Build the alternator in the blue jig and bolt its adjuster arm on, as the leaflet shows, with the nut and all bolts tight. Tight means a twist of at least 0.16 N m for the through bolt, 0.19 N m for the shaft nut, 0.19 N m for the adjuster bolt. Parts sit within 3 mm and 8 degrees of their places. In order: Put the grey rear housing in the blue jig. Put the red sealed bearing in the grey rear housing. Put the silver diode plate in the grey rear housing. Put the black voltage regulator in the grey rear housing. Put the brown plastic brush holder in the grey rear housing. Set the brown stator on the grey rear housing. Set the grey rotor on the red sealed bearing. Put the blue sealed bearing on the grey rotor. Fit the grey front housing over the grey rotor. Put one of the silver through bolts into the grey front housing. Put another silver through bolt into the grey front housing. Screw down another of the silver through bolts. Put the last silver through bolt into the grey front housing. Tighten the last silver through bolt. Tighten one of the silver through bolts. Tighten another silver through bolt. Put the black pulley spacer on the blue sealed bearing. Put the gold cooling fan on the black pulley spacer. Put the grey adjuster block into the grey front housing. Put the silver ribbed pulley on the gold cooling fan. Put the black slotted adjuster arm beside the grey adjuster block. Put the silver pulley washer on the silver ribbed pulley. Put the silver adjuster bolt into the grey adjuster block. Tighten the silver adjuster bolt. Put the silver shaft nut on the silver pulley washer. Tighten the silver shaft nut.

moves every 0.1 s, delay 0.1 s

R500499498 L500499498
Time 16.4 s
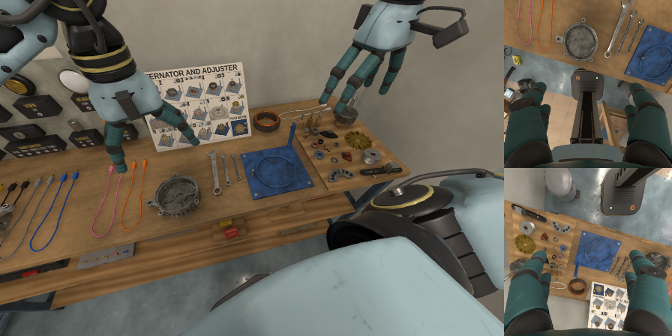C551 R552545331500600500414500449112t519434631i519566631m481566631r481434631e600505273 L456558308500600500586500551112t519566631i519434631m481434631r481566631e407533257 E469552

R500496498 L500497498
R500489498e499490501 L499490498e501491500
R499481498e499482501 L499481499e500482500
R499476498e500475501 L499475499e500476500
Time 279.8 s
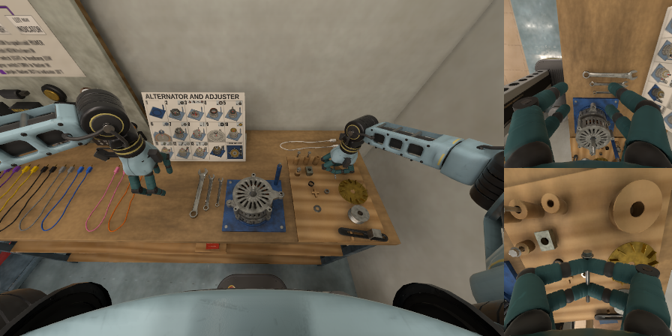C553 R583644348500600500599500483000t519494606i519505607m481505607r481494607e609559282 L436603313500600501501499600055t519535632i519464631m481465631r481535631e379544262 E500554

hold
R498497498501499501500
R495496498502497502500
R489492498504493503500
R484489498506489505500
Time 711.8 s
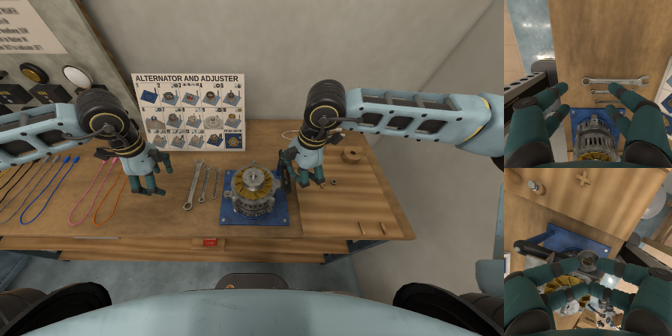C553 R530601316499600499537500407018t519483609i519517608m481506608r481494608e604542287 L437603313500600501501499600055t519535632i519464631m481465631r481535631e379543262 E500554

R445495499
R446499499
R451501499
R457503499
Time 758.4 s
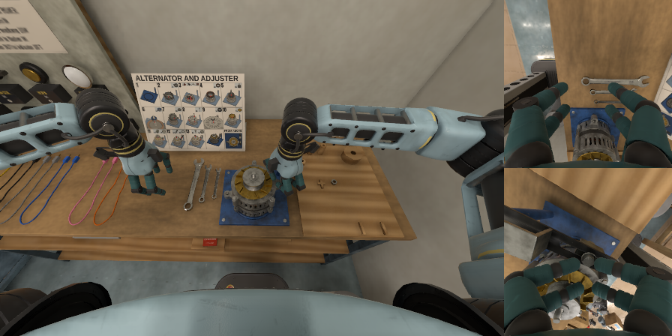C554 R522610315497600498545500411016t519483609i519516608m481514609r481486609e597549293 L437603313500600500501499600055t519535632i519464631m481465631r481535631e379543262 E500554

R501499498500493500500m500502500r500498500
R502499496500481500500
R504499494500464500500
R507499492500447500500
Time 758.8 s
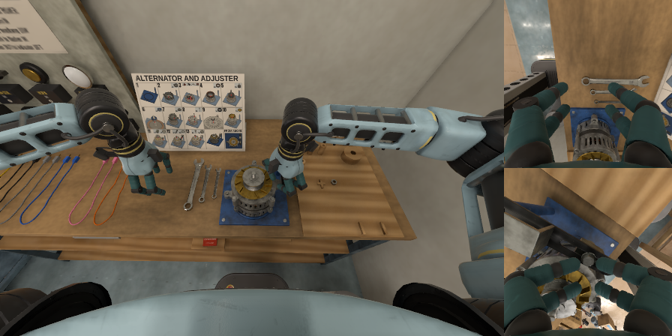C553 R522610315497600498556500417017t519484609i519517609m481516609r481484609e597549293 L437603313500600501501499600055t519535632i519464631m481465631r481535631e379543262 E500554

R509499492500435500500
R511499493500429500500e506497496
R513500495500426500500e506497496
R513500498500425500500e506497496
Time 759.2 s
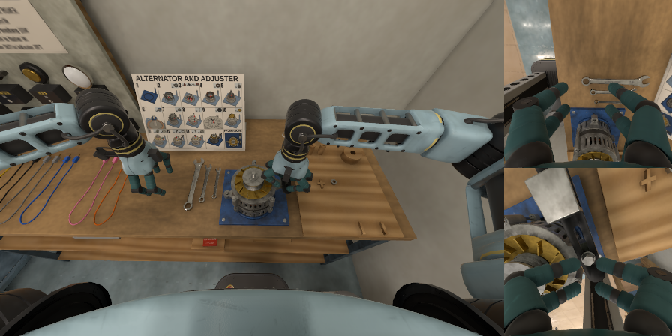C553 R525610313499600496597500475017t519484609i519517609m481517609r481483609e598549292 L437603313500600501501499600055t519535632i519464631m481465631r481535631e379543262 E500554

R513500501500425500500e506499496
R512500504500425500500e504499497
R510500506500431500500e503499498
R507500506500442500500
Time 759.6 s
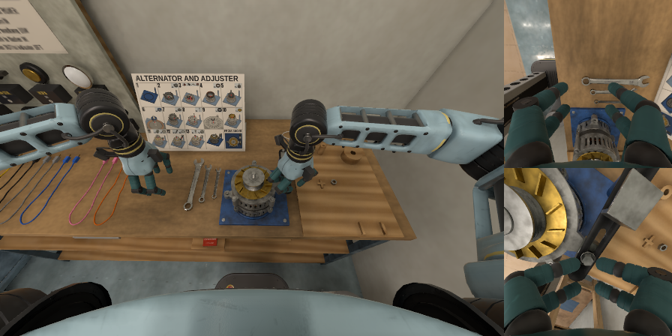C553 R529610313502600497583500556017t519484609i519517609m481517609r481483609e600549290 L437603313500600501501499600055t519535632i519464631m481465631r481535631e379543262 E500554

R505500505500459500500
R503501502500476500500
hold
hold
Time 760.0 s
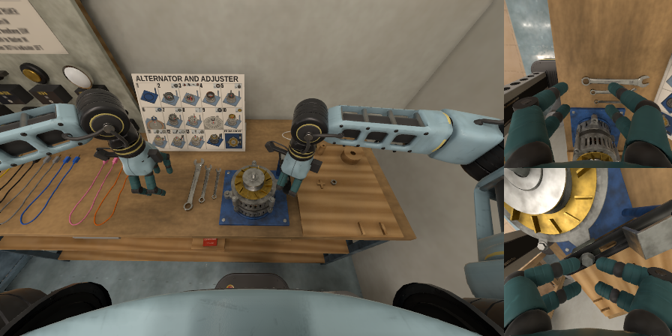C553 R531610315503600498550500587017t519484609i519517609m481517609r481483609e601549290 L437603313500600501501499600055t519535632i519464631m481465631r481535631e379543262 E500554

hold
hold
R500499499t500505500i500495500m500495500r500505500
hold
Rt500505500i500495500m500495500r500505500
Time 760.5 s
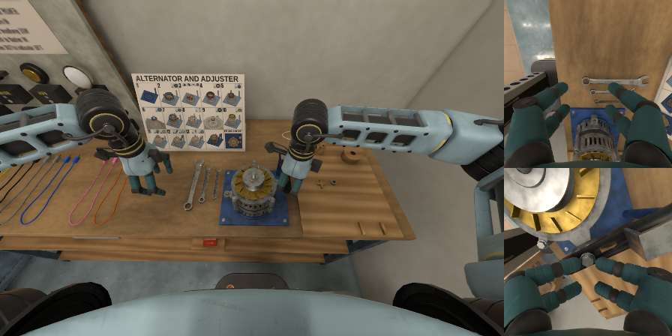C553 R531610315503600498548500588013t519486609i519515609m481515609r481485609e601549290 L437603313500600501501499600055t519535632i519464631m481465631r481535631e379543262 E500554

R500499500t500505500i500495500m500495500r500505500
Rt500499500i500495500m500495500r500505500
R500499499501502501500t500499500i500501500m500495500r500505500
R500500497500511501500i500501500m500495500r500505500
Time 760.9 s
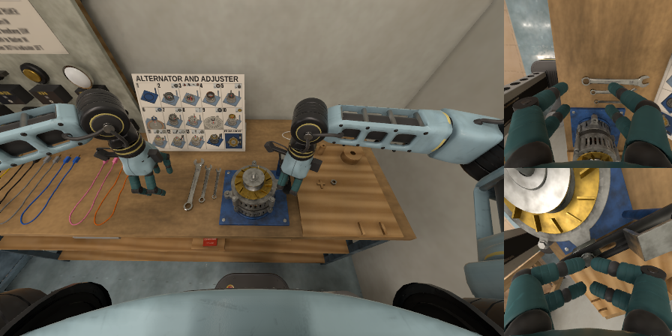C553 R531610315503600498548500587006t519489609i519511610m481509609r481491609e601549290 L437603313500600501501499600055t519535632i519464631m481465631r481535631e379543263 E500554

R499501495500524500500t500501500i500499499m500500499r500500499
R496500493500542500500t500503498i500494497m500497497r500503497
R493500492500558500500
R491500492500568500500e496499502
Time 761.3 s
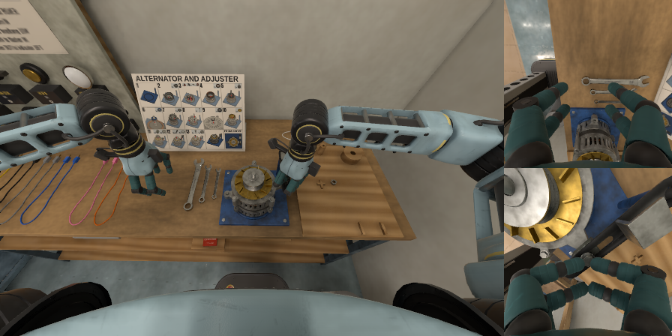C553 R530610314502600498573500568005t519489608i519510609m481507608r481493608e601549290 L437603313500600501501499600055t519535632i519464631m481465631r481535631e379543262 E500554

R489501494500573500500t500502499
R488501496500575500500t500503499i500495497m500497498r500503498
R487501499499575501500i500494497m500496498
R488501502499575501500t500504498i500493496m500496497r500504497
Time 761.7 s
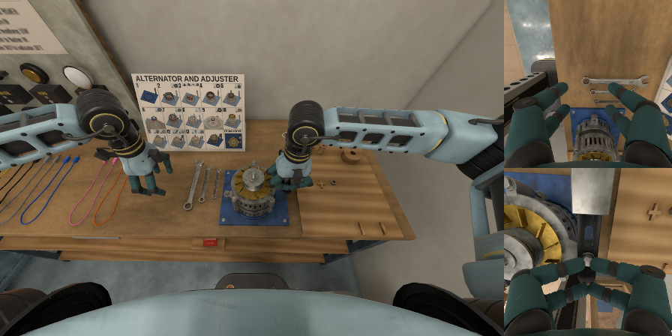C553 R526610313500600497600500493004t519489608i519510609m481506608r481494607e599549291 L437603313500600501501499600055t519535632i519464631m481465631r481535631e379543262 E500554

R489501504499573501500
R491501505500562500500i500492494m500495496r500505496
R494501505500548500500t500505497i500491494m500494496r500506496e495499504
R496501503500530500500e497499503
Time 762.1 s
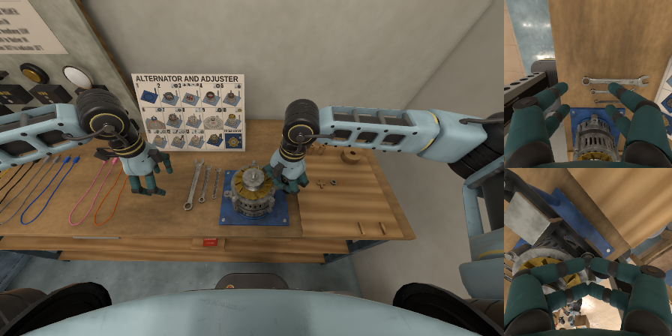C553 R523610314497600498566500425004t519490608i519510609m481506607r481494607e597550292 L436603313500600501501499600055t519535632i519464631m481465631r481535631e379543262 E500554

Ri500490493m500493495r500507495e498498501
Rt500506496i500489493
hold
Rt500507496i500488492m500492494r500508495
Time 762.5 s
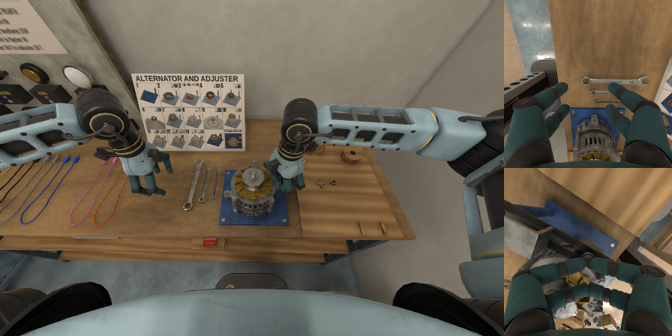C553 R522610315497600499550500413004t519490608i519510609m481505607r481494607e597549293 L436603313500600501501499600055t519535632i519464631m481465631r481535631e379543263 E500554

Rt500507495i500487491m500491493r500509494
Rt500504498i500493496m500496497r500504497
Rt500499500i500500499m500501500r500499500
Rt500498500i500502500m500502500r500497500
Rt500495500i500505500m500504500r500496500
Rt500493501i500507501m500508500r500492500
Rt500496501i500507501m500508501r500492501
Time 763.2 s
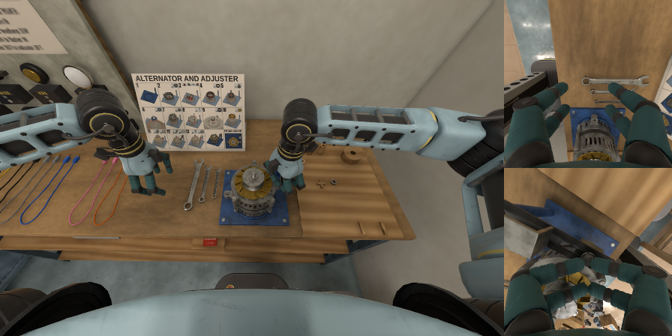C553 R522610315497600499550500413007t519488608i519511608m481508608r481492607e597549293 L437603313500600501501499600055t519535632i519464631m481465631r481535631e379543262 E500554

Ri500506501m500507501
R501499499i500501500
R501499498500495500500r500498501
R502498497500485500500
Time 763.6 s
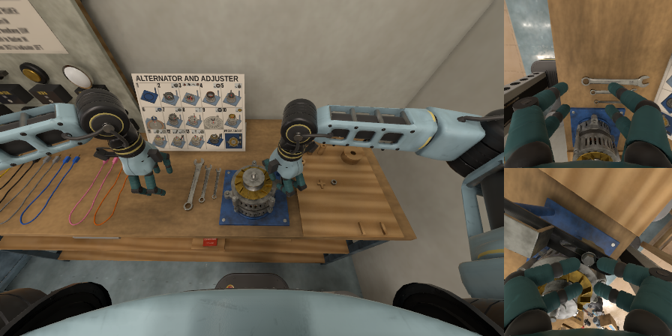C553 R522610315497600499550500414018t519484609i519518609m481515609r481485608e597549293 L437603313500600501501499600055t519535632i519464631m481465631r481535631e379543262 E500554

R504498495500468500500i500499500
R506499493500450500500
R509500492500437500500
R511500493500429500500
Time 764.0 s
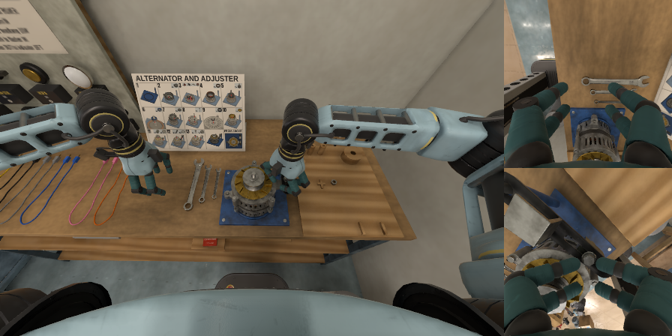C553 R523610314498600498574500432017t519484609i519517609m481516609r481484609e597549292 L437603313500600501501499600055t519535632i519464631m481465631r481535631e379543262 E500554

R513500495500427500500
R514500498500425500500e506497495
R513500501500425500500
R512500504500425500500
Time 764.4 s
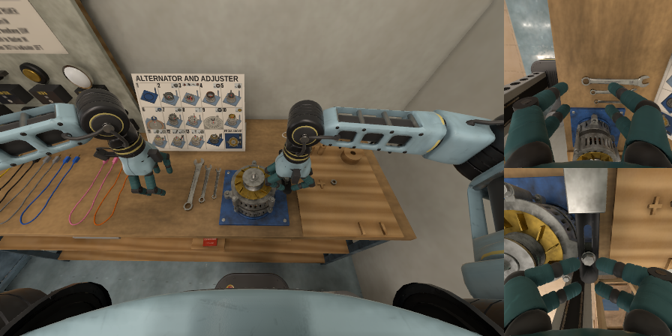C553 R527610312500600497600500507017t519484609i519517609m481516609r481484609e599549291 L437603313500600501501499600055t519535632i519464631m481465631r481535631e379543262 E500554

R509500506500433500500
R507500506500446500500
R504500504501463500500
R502500502501479500500
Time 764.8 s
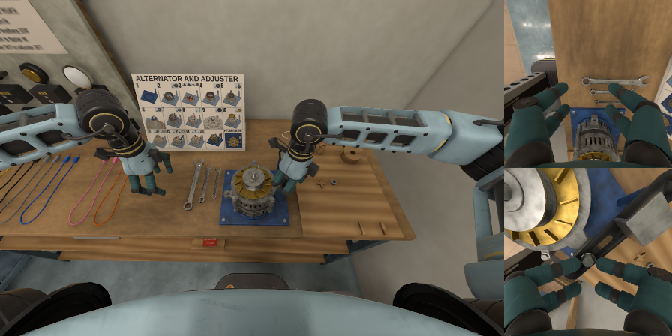C553 R530610314502600497566500575017t519484609i519517609m481516609r481484609e601549290 L437603313500600501501499600055t519535632i519464631m481465631r481535631e379543262 E500554

hold
hold
hold
hold
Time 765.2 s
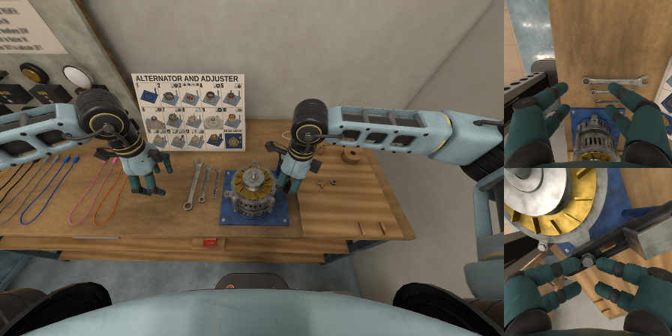C553 R530610315503600499551500586017t519484609i519517609m481516609r481484609e601549290 L437603313500600501501499600055t519535632i519464631m481465631r481535631e379543262 E500554

R501499499t500505500i500495500m500495500r500505500
R502499499499500500500
Rt500505500i500495500r500505500
Rt500505500i500495500m500495500r500505500
R501500499t500499500i500495500m500495500r500505500
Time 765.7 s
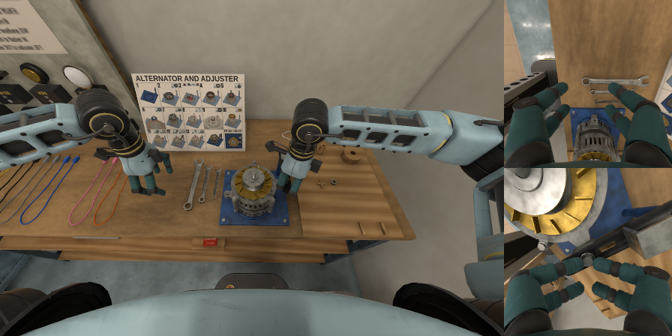C553 R531610315503600498551500586008t519488609i519513609m481512609r481488609e601549290 L437603313500600501501499600055t519535632i519464631m481465631r481535631e379543262 E500554

R501500499500502500500t500499500i500500501r500505500
R500501498500511500500i500501500m500495501r500505500
R499501495500523500500t500501500i500499500m500501500r500500499
R496501493500541500500t500504498i500496497m500497497r500503497e497499501
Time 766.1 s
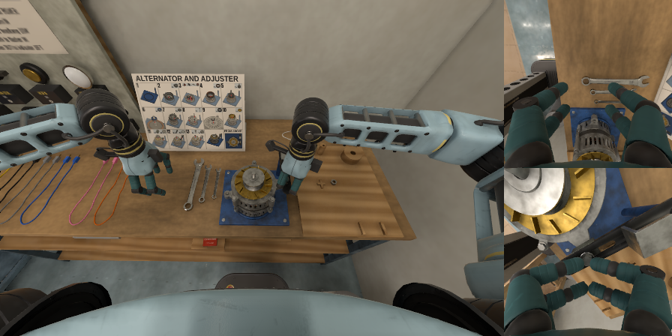C553 R531610315503600498554500584006t519488609i519510609m481508609r481493609e601549290 L437603313500600501501499600055t519535632i519464631m481465631r481535631e379543262 E500554

R494501492500557500500i500495497e497499502
R491501492500568499500e495500504
R489502494499573500500i500495497e493501504
R488501497499575500500i500494497m500497498r500503498
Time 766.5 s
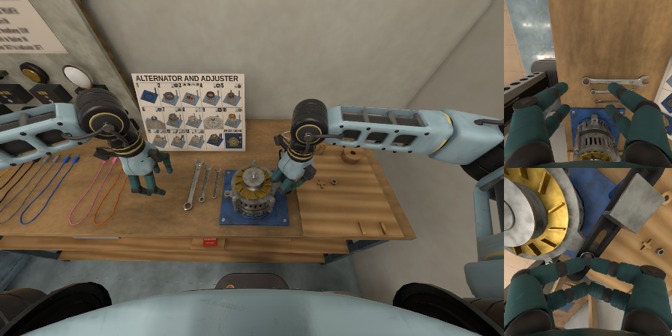C553 R528610313501600497594500534005t519489609i519510608m481507607r481494608e600549291 L437603313500600501501499600055t519535632i519464631m481465631r481535631e379543263 E500554

R487501499500575500500t500504498m500496498r500504498
R488501502500575500500
R489501505500573500500t500505497i500492496m500495497r500505497
R492501506500562500500
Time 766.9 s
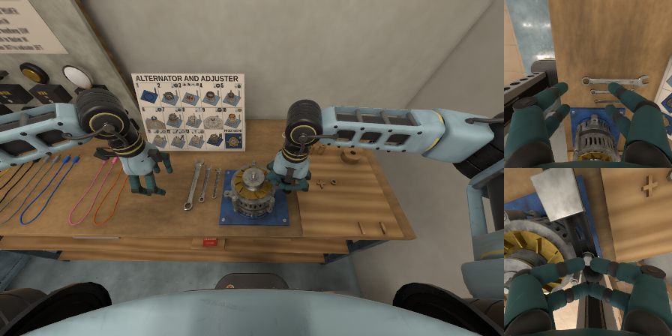C553 R525610313499600497592500461005t519489609i519510608m481506608r481494608e598549292 L437603313500600501501499600055t519535632i519464631m481465631r481535631e379543263 E500554

R495501505499548500500t500506496i500491494m500494495r500506495
R497501504500529501500
R499501502500515501500i500489493m500493495r500507495
hold
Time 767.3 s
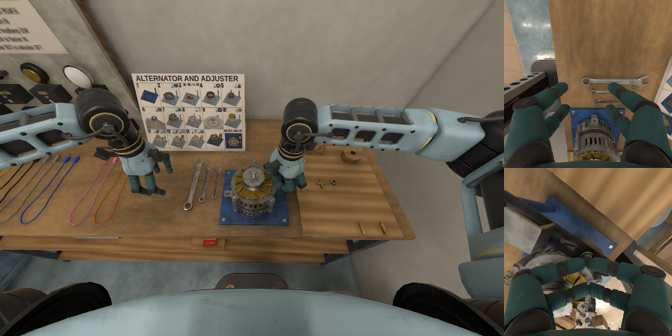C553 R523610315497600498554500416005t519489609i519510609m481506607r481495607e597550293 L437603313500600501501499600055t519535632i519464631m481465631r481535631e379543263 E500554

Rt500507495i500488492m500492494r500508494
hold
Rt500508494i500487491m500491493r500509493
Rt500504497i500493496m500495497r500504497
Rt500499500i500500501m500501500r500499500
Rt500498500i500502500m500502500r500498500
Rt500495500i500505500m500504500r500496500
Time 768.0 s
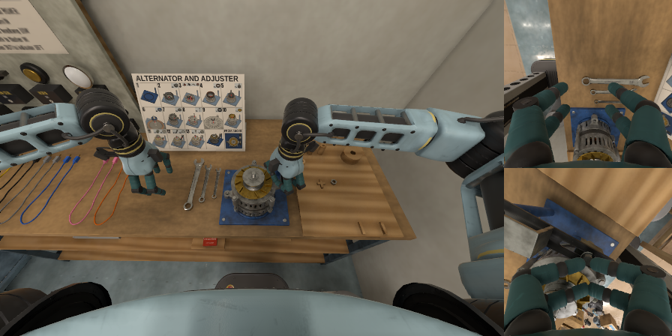C553 R522610315497600498550500413005t519489609i519510609m481506607r481494607e597550293 L437603313500600501501499600055t519535632i519464631m481465631r481535631e379543263 E500554

Rt500495500i500507500m500508500r500492500
Ri500508501m500508501r500492501
Rr500493501
R501500498i500501500m500504501r500496501
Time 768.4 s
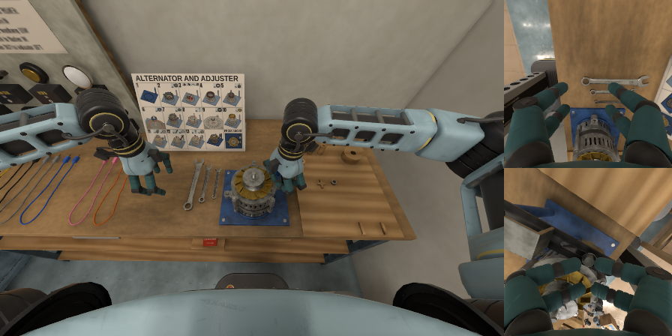C554 R522610315497600498550500413015t519484609i519516609m481513608r481488608e597550292 L437603313500600500501500600055t519535632i519464631m481465631r481535631e379543262 E500554

hold
Ri500498500
R501500498500494500500
R502499497500484500500
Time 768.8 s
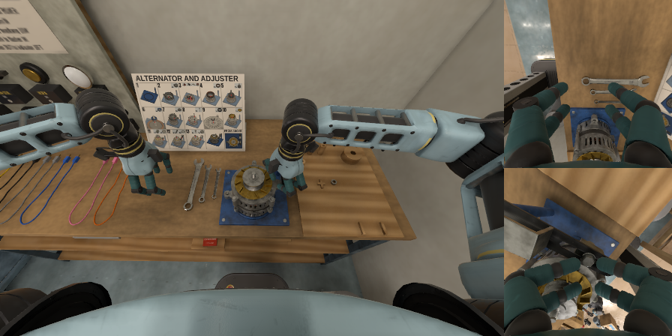C553 R522610315497600498550500414017t519484609i519517609m481516609r481484609e597550293 L437603313500600501501499600055t519535632i519464631m481465631r481535631e379543262 E500554

R503498494500468500500e501497500
R506498492500451500500e502497499
R509499492500437500500e503496497
R511500493500429500500
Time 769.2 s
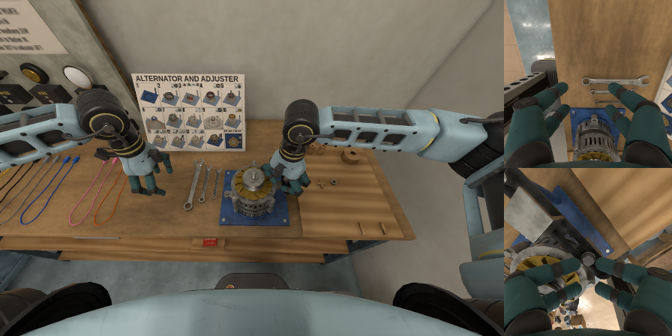C553 R524610313498600497579500439016t519484609i519517609m481516609r481484609e598550292 L437603313500600501501499600055t519535632i519464631m481465631r481535631e379543262 E500554

R513499496500426500500
R513499499500425500500
R513499502500426500500
R512500504500426500500
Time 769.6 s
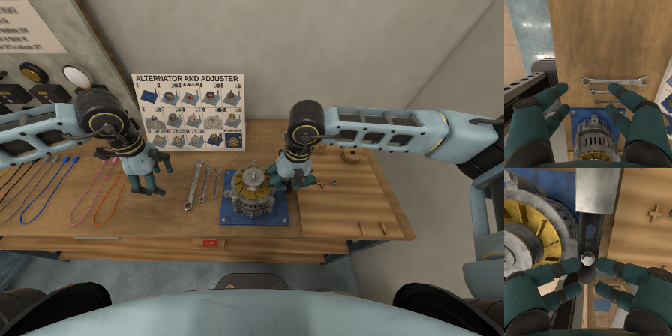C553 R528610313501600496598500518016t519484609i519517609m481516609r481484609e599549291 L437603313500600501501499600055t519535632i519464631m481465631r481535631e379543262 E500554

R510501505500433500500
R507501505500445500500e501497499
R504501504500462500500
R502500502500479500500
